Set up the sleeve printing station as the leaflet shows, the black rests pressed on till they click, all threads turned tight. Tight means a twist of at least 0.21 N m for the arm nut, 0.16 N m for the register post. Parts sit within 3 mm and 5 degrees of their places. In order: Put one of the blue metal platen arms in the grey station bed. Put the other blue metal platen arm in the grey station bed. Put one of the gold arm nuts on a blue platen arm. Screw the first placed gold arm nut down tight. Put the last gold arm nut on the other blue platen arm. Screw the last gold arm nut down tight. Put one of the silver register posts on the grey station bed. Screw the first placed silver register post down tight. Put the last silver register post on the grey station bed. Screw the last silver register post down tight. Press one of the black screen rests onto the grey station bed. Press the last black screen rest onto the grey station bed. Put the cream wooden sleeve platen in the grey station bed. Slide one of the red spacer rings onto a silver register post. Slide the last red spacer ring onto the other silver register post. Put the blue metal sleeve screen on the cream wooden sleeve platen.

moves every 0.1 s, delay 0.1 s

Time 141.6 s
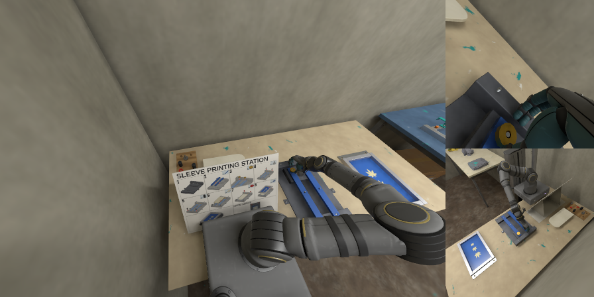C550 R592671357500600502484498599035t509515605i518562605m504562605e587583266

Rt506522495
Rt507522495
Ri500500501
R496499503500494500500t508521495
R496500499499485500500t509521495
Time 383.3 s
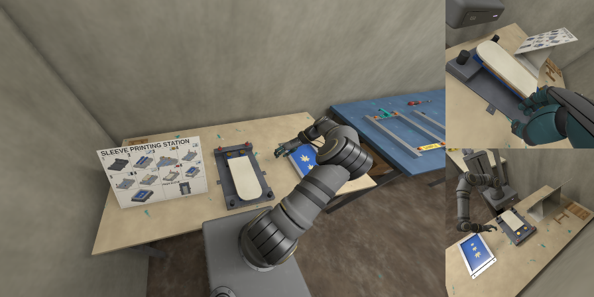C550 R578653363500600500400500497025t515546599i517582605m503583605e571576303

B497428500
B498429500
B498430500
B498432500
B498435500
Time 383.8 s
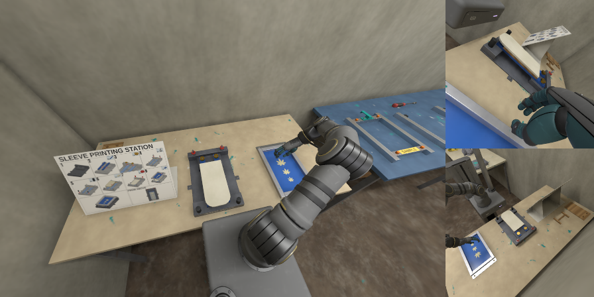C550 R577653363500600500400500497025t515546599i517582605m503583605e575576303

B498439500
B498444501
B498449501
B498454500
B498460500
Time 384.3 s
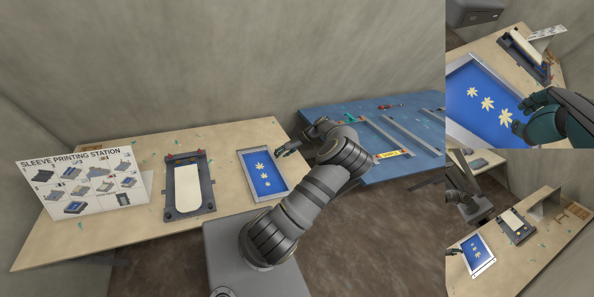C550 R577653363500600500400500497025t515546599i517582605m503583605e571576303

B499467500
B499474500
B499482500
B500489500
hold
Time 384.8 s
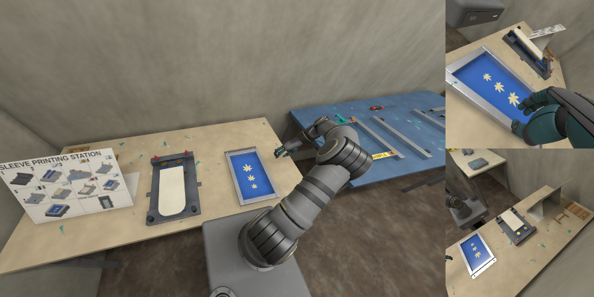C550 R577653363500600500400500497025t515546599i517582605m503583605e570576303

hold
hold
hold
hold
R493508501500498505500
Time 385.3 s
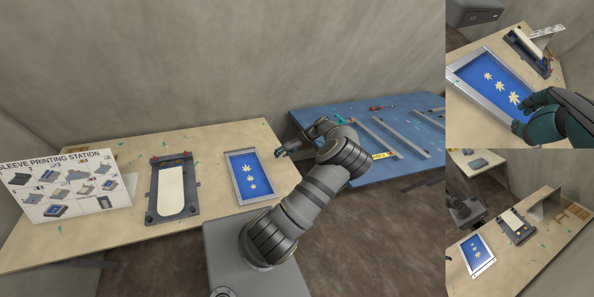C550 R577653363500600500400500497025t515546599i517582605m503583605e571576303

R485517501499495510500
R477526501499493516500
R473530501498492518500
R473531501498492518500
R476529501498493516500
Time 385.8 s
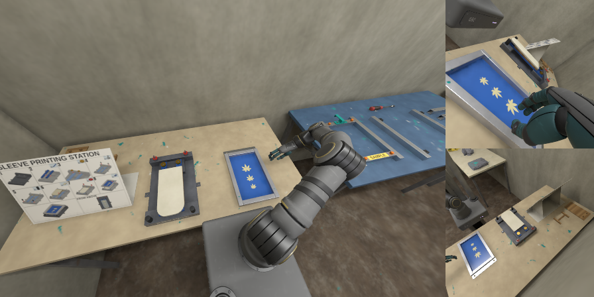C550 R570661363483599498402483489025t515546599i517582605m503583605e574584306

R484526501498495511500
R491522501499498506500
R496515500
R498507500500500501500
hold
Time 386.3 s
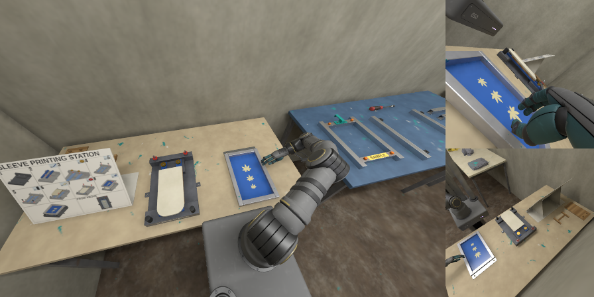C550 R563672363468595494407468484025t515546599i517582605m503583605e576596311

hold
hold
R502503499
R503507498500499499500
R502513498
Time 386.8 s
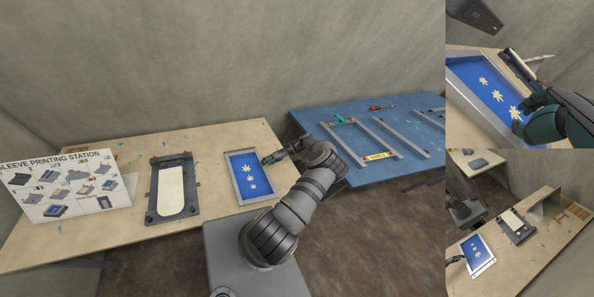C550 R563673363468595494407467483025t515546599i517582605m503583605e576597311

R501518499
R500523500
R500524500
R500518500
R500510500
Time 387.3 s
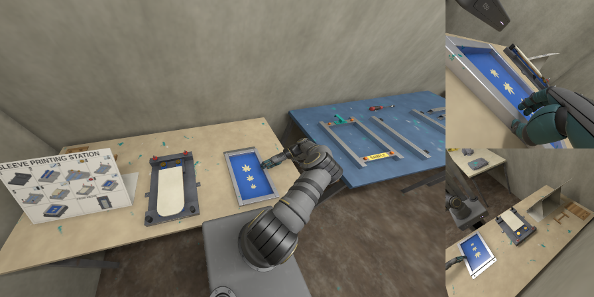C550 R563682363468595494407468483025t515546599i517583605m503583605e576603313

R498504500
R496502500i501499501
R496501500i501498502
hold
R499499500i500499500
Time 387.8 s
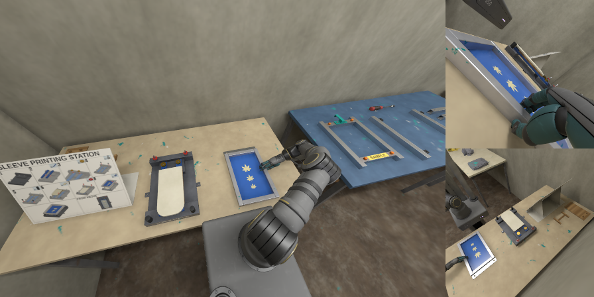C550 R562684363469595494407468483025t515545600i518583606m503584606e576604313

Rt501500499i499500499
Rt501501499i498506497
Rt502502498i499499498m500494500
Rt501501500i500484501m500481500
Rt504511492i501476501
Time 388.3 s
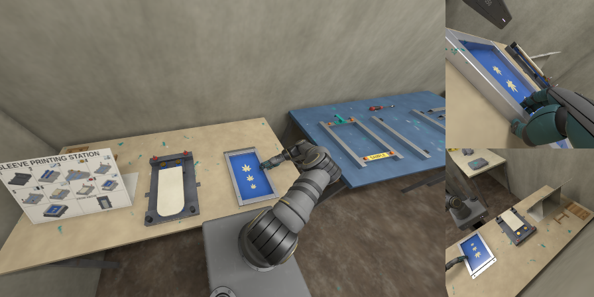C550 R562684363469595494407468483023t516546599i517583604m503581606e576604313

Rt504514490m500483499
Rt503515490i500473497m500477496
Rt502515490i500471495m500473493
Rt501516490m500474492
Rt501518488i499471493m500477493
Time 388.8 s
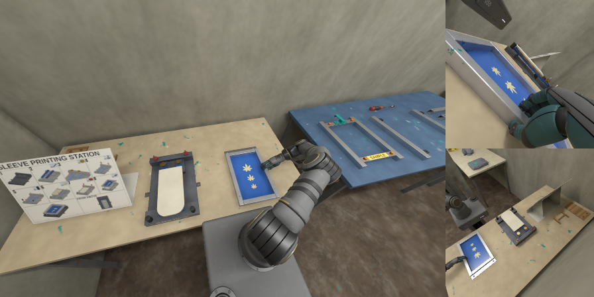C550 R562683363468595494407468482015t517541600i519569606m503569607e576604313

Rt500521487i498472493m500480493
hold
hold
R500501500500501501500
R500498500500501502500
R500495500499501504500
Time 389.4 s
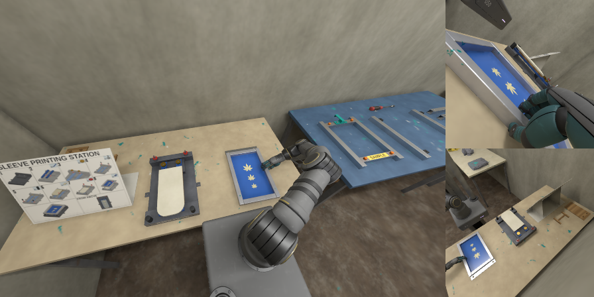C550 R562683363469595494407468482015t516540601i518567606m502568606e576604313

R500491501499500505500
R500487501499500506500
R501484500499500507500
R501481500498500508500
R501480500498500508500
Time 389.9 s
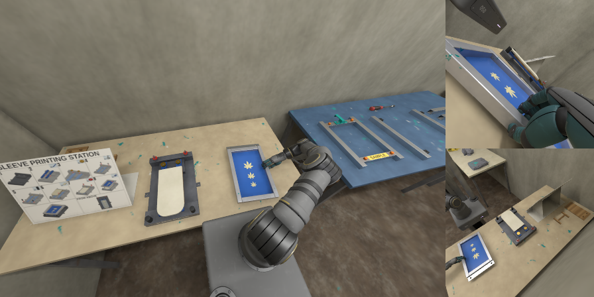C550 R562679363463593493409463483015t516538601i518566606m502566606e577604313

R500481500
R499482499
R499484500
R499487500
hold
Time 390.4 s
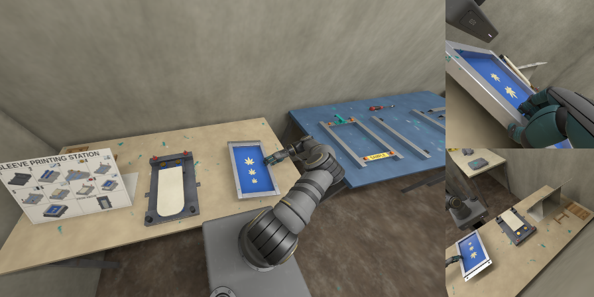C550 R562671363458590492411457484015t516538601i518566606m502566606e577601312

hold
hold
R500499500500500503500
hold
hold
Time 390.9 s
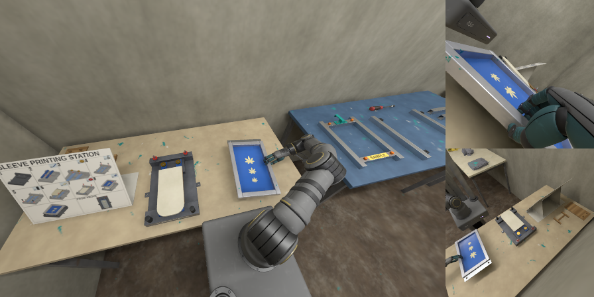C550 R562670363458590492411457484015t516538601i518566606m502566606e577601312

R497496499
R493493498
R489490497
R486488497499500501500
R482485496
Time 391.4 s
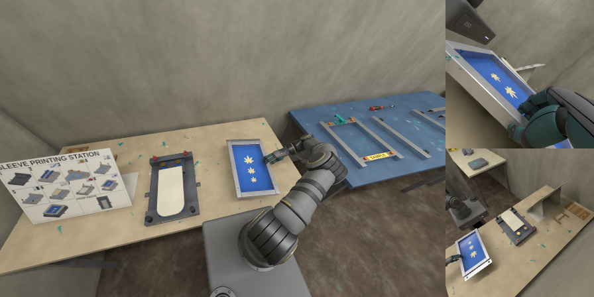C550 R560668362457590492411456484015t516538601i518566606m502566606e577598311

R477483496499499501500
R473480495
R469477494499499501500
R465474493499499500500
R461472493
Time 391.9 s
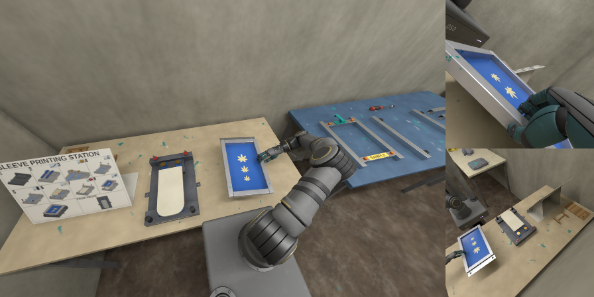C550 R548660360458590490411457483015t516538601i518566606m502566606e574586308

R459473492499499500500
R458474492
R457476491499499500500
R455477491499499500500
R454480491499498500500
